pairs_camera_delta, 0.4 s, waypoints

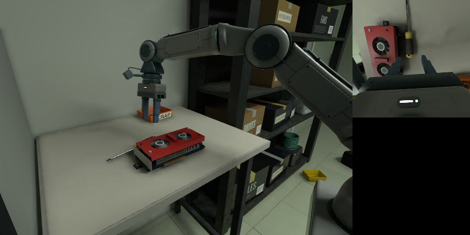R -93 1 658, -6 98 16, -67 -16 72, 55. Base. Camera 332, 0 -94 -35

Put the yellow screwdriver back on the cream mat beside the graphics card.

done
